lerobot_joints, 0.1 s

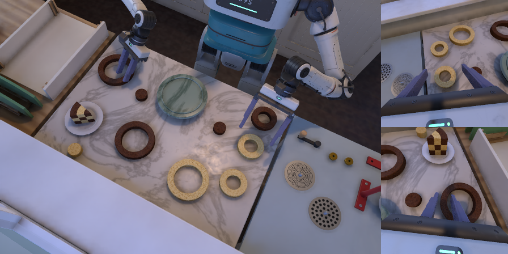R joints 31 74 -40 135 -137 89 81, 426 -373 911, 46 -26 -85, -48 -88 0, 39. L joints 32 41 -25 134 -142 99 38, 489 208 979, 64 -12 -76, -18 -98 0, 111. Torso joints 366. Base. Camera 980 111 1914, -40 -13 -91, -39 92 4
{"right_j1.pos": 31.1, "right_j2.pos": 74.4, "right_j3.pos": -40.1, "right_j4.pos": 134.8, "right_j5.pos": -136.7, "right_j6.pos": 89.2, "right_j7.pos": 81.0, "right_grip.pos": 30, "left_j1.pos": 31.8, "left_j2.pos": 41.0, "left_j3.pos": -24.8, "left_j4.pos": 134.0, "left_j5.pos": -142.0, "left_j6.pos": 98.5, "left_j7.pos": 37.8, "left_grip.pos": 87, "t1.pos": 365.6, "forward.pos": 0.0, "left.pos": 0.0, "turn_left.pos": 0.0}

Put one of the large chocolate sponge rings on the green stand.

{"right_j1.pos": 31.1, "right_j2.pos": 74.4, "right_j3.pos": -40.1, "right_j4.pos": 134.8, "right_j5.pos": -136.6, "right_j6.pos": 89.2, "right_j7.pos": 81.0, "right_grip.pos": 30, "left_j1.pos": 35.9, "left_j2.pos": 41.3, "left_j3.pos": -33.7, "left_j4.pos": 129.4, "left_j5.pos": -144.9, "left_j6.pos": 99.3, "left_j7.pos": 47.2, "left_grip.pos": 87, "t1.pos": 365.5, "forward.pos": -0.2, "left.pos": 0.0, "turn_left.pos": 0.0}
